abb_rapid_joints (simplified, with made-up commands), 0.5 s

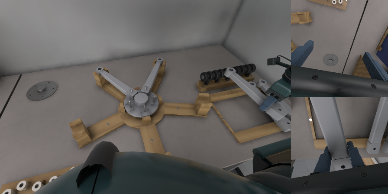R joints 100 106 -105 111 -95 87 -7, 283 -529 133, 0 -1 -100, 21 -98 1, 35. L joints -10 129 26 93 129 -99 18, 386 388 424, 0 0 -100, 0 100 0, 110. Torso joints 403. Base. Head -15 49. Camera 104 -20 528, 63 -17 -76, -26 -97 0
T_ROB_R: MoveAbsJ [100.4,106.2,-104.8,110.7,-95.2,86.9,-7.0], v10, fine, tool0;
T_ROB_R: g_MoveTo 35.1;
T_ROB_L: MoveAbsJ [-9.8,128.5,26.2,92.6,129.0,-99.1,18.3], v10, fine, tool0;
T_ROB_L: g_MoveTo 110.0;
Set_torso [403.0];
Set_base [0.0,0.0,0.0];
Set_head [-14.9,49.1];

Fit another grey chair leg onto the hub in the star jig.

T_ROB_R: MoveAbsJ [96.1,90.9,-103.7,123.2,-94.4,84.0,-3.9], v300, fine, tool0;
T_ROB_R: g_MoveTo 24.2;
T_ROB_L: MoveAbsJ [-9.8,128.5,26.1,92.7,129.0,-99.1,18.3], v10, fine, tool0;
Set_base [-0.2,0.1,0.0];
Set_head [-14.8,48.9];
